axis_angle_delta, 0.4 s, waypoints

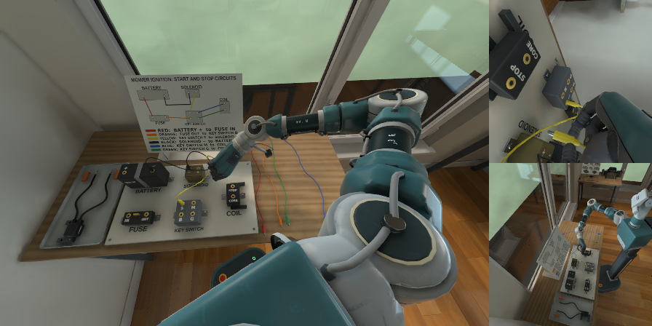R 435 -82 131, 56 51 -65, -72 69 -8, 0, tips 18 35 106, 19 56 108, 7 45 63, -10 43 56, -22 42 51. Base. Head -29 57. Camera 114 -38 645, 47 -26 -84, -48 -88 0

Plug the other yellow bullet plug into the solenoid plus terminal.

position: 6.2 4.8 1.1; rotation: 0.59 -0.51 -0.63 22.8; gripper: 0.0; thumb: 0.1 0.6 -0.2; index: 0.1 -0.5 -0.3; middle: 0.0 0.0 0.0; ring: 0.0 0.0 0.0; little: 0.0 0.0 0.0
base: 0.0 0.0 0.0
head: 0.1 0.0
